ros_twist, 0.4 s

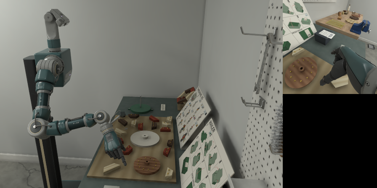R 504 -476 969, 47 5 -88, 10 -99 -1, 72, tips 15 -12 123, 15 106 124, 6 44 75, -10 40 66, -21 39 60. Base. Camera 591 -1426 1648, 0 94 -35, 100 0 0

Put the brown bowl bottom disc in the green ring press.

twist: {linear: {x: -0.001, y: 0.001, z: 0.001}, angular: {x: 0.00, y: 0.00, z: 0.00}}
gripper: {position: 0.072}
thumb: {thumb_x: 0.000, thumb_y: 0.000, thumb_z: 0.000}
index: {index_x: 0.000, index_y: 0.000, index_z: 0.000}
middle: {middle_x: 0.000, middle_y: 0.000, middle_z: 0.000}
ring: {ring_x: 0.000, ring_y: 0.000, ring_z: 0.000}
little: {little_x: 0.000, little_y: 0.000, little_z: 0.000}
cmd_vel: {linear: {x: 0.126, y: -0.058}, angular: {z: 0.284}}
